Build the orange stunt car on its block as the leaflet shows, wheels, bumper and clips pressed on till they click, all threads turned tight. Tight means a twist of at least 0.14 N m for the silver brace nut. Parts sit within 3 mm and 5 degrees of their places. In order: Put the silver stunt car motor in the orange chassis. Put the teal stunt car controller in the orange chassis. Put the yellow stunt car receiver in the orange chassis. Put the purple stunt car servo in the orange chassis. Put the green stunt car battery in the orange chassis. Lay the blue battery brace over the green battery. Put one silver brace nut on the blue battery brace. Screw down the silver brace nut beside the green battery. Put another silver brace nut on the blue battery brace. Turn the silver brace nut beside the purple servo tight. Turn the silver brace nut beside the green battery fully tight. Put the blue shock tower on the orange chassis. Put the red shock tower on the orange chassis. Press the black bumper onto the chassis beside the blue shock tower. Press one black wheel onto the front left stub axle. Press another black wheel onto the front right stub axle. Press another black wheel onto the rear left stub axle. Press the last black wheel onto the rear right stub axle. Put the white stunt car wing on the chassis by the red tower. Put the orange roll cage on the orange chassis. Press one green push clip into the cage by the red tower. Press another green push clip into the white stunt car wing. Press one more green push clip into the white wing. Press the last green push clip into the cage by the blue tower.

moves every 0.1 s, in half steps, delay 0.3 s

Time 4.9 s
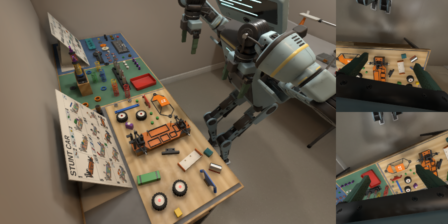C547 R525602452500600500531500405110e527565528 L564613392500600500530500405110e615581339

hold
R500492500e485516495 L500492500e486512496
R503476501e469534483 L501476502498500501500e468522493
R503462501499500503500e468532477 L500462500498500501500e460518495
R500458500e478520473 L499456498e465510499
R500464500500500500500e487510477 L502462499e478496501
R497480499501500497500e494504485 L500480500e492490502
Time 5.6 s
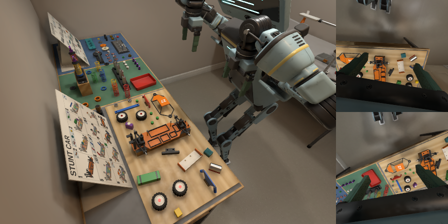C547 R526598453500600500531500405110e524569526 L564609392500600499530500405110e612584338

R497496499501500497500 L497496499
R497506499
hold
L500498500500500500500
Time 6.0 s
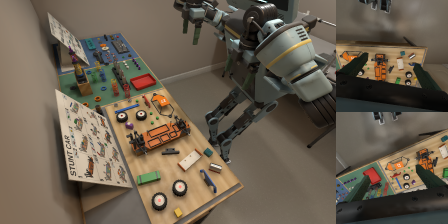C547 R525591453500600500531500405110e521571522 L564603392500600500530500405110e607583338

hold
B501501501
R500500500 B508505505
B518512511
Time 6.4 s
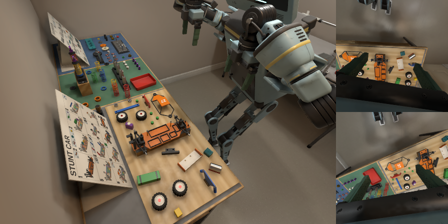C547 R525591452500600500531500405110e520572521 L564603392500600500530500405110e607583338

B529520518
B538526523
B544530527
B547533529
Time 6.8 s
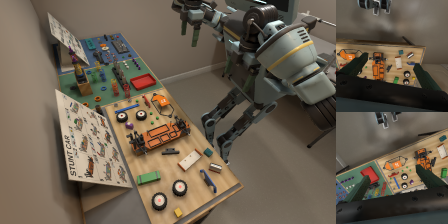C547 R523591446500600499533499406110e517572516 L562603387500600499533499405110e606583335

B547534530
B544532528
B540528525
B533522520
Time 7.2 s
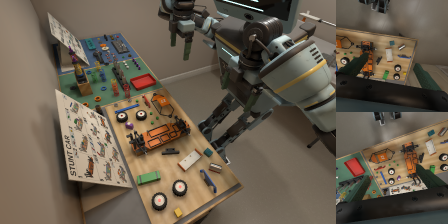C547 R511592417500600500541500409110e501572489 L555603361500600500540500409110e604583315

B523515514
B512508508
hold
hold
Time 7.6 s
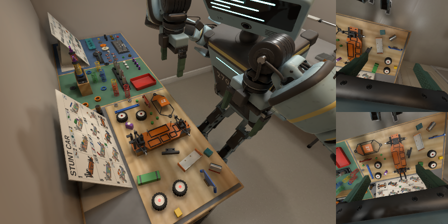C547 R503592392501600500547500412110e488572461 L552603339500600500547500412110e604583296

hold
hold
hold
hold
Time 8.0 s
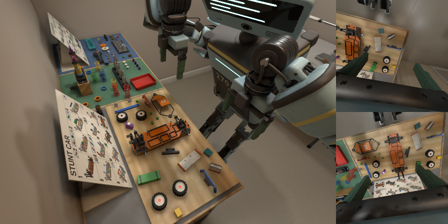C547 R503591390500600500548500412110e485572457 L552603338500600500548500412110e604583293

hold
hold
hold
hold
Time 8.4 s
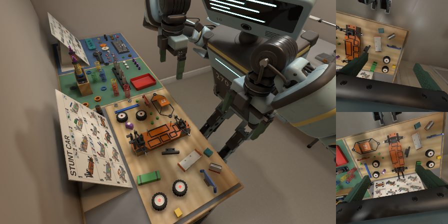C547 R503591390500600500548500412110e485572457 L552603338500600500548500412110e604583293

R486520508500522500460e495492524 L501528502500492500460e517500497
R470544517500546500460e491482549 L502558503500482500460e531498498
R455568526500572500460e492476567 L502590503500474500464e535512494
R443586533500592500461e486494568 L502614503503466501500e530536492
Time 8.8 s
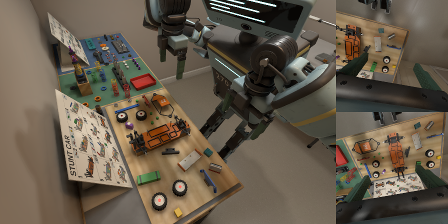C547 R503592390500600500546500411110e485572457 L552604338500600500548500412109e604583293

R435596535500602500500e480520562 L504626502503462501500e520548486
R435600535500604500500e479532551 L504626502500462500500
R435598535500604500500e480536546 L502626503500462500500
R436596537500604500500 L502624503500462500500
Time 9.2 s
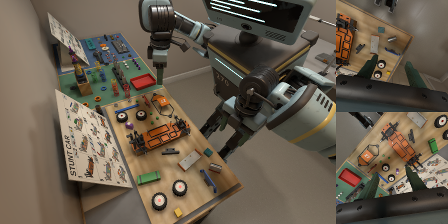C547 R494606395500600500498500400064e483569470 L552622338500600500564500423065e611587291

R436596537500604500500 L503624505501462502500
R436596537501604502500 L503620505501464502500
R436598537501604502500 L504598502500470500500
R439594535499600503500 L503570501500480500500
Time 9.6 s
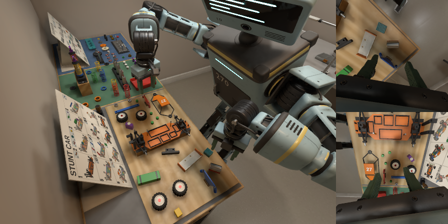C547 R477630404501600500421501439054e479577480 L553654339501600500585499448065e613598290

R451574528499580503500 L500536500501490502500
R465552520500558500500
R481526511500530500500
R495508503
